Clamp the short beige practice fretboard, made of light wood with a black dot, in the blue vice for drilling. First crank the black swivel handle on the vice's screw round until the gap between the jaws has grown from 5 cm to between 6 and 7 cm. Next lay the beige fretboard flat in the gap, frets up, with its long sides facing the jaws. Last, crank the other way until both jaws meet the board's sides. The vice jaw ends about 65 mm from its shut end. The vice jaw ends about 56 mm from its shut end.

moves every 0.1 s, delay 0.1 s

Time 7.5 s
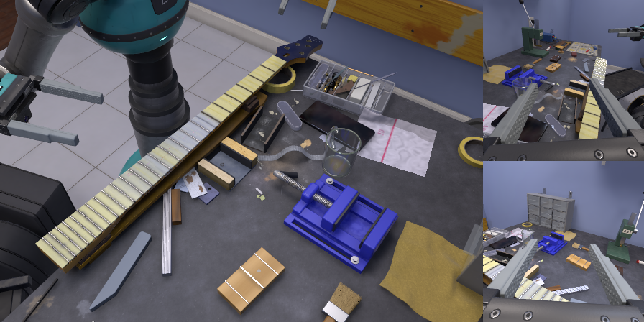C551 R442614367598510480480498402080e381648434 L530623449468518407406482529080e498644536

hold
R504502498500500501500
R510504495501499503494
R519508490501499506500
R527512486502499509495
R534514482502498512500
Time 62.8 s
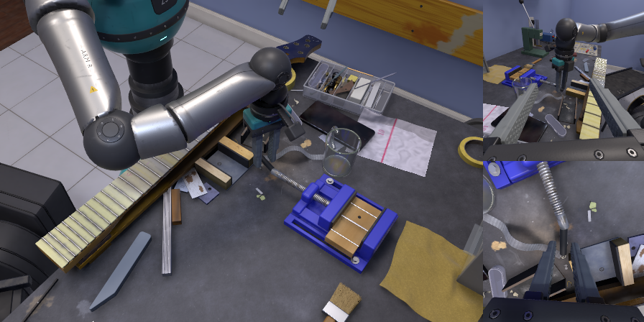C551 R511671392500600500410500457022e453617360 L530623449468518407406482529080e498644536

R500487499499499500506
R501481497498498499500
R503476496496497497512
R504473494493496495500e504478494
R506472492490495494511e504473493
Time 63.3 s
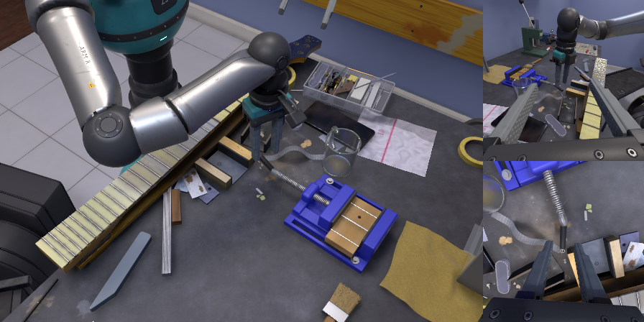C551 R512661391504600495411501453036e454610358 L530623449468518407406482529080e498644536

R507472490488494493500e504475495
R508472489487492492513e503476496
R508472489487492491500e502472496
R508474489488493492510e500472496
R507477490489494493500e501480499
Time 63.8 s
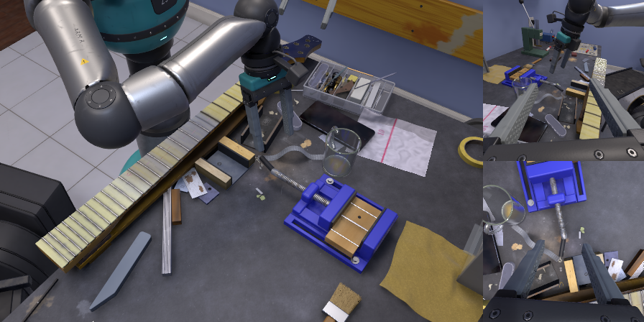C551 R516646386520594474418502442062e455596355 L530623449468518407406482529080e498644536

R505481492491495494504e499489499
R503487495493496496500e498493498
R503492497496498498500
R502497499
hold
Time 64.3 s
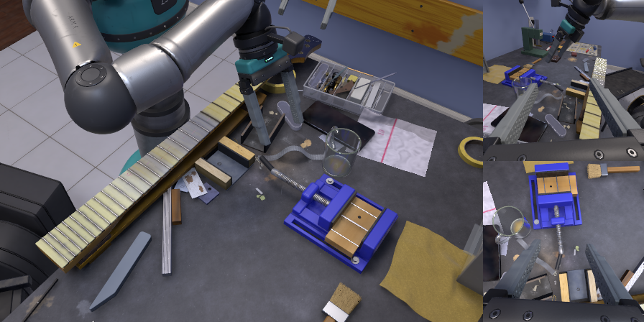C551 R518638382530588464423500436070e455592355 L530623449468518407406482529080e498644536

hold
hold
hold
hold
hold
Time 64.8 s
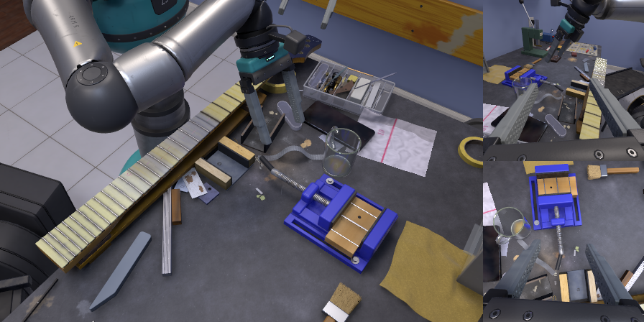C551 R518638382529589464423500436070e455592355 L530623449468518407406482529080e498644536

hold
hold
hold
hold
hold
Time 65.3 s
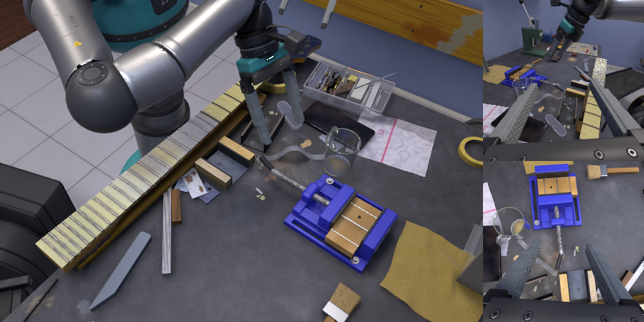C551 R518638382529589464423500436070e455592355 L530623449468518407406482529080e498644536

done
